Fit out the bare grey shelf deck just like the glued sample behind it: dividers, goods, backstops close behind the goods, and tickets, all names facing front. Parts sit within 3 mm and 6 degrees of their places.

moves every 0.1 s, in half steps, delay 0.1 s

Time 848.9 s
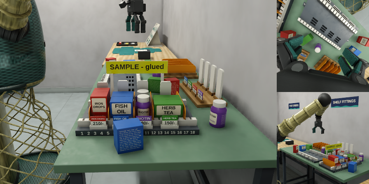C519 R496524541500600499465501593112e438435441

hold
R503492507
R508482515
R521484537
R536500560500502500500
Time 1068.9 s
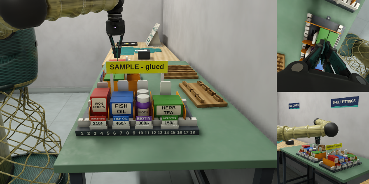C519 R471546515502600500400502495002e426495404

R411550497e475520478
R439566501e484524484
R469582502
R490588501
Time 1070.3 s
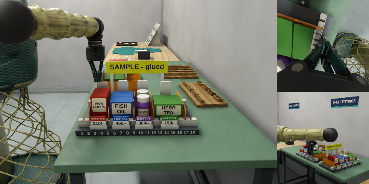C519 R450573514500600500400500496002e421504398

R501510506
R501512504
R500512502
R498514500
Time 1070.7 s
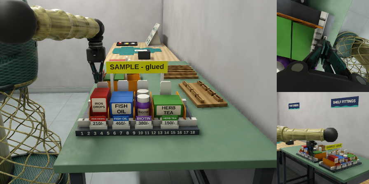C519 R450575515500600500400500496002e422504399

R498516500
R500516500
R500514502e502514500
R500508502e502510502
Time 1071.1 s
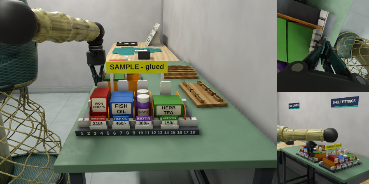C519 R450579515500600500400500496002e422506399

hold
hold
hold
R500500500500500500510
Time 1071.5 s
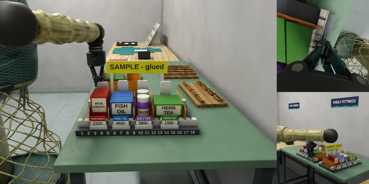C519 R450579515500600500400500496002e422506399

R500500500500500500507
hold
hold
hold
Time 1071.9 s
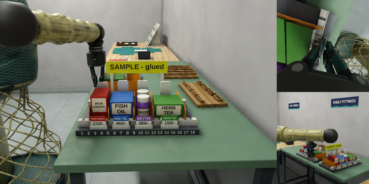C519 R450580515500600500400500496013e422506399

hold
R498478502
R498454502
R500426502
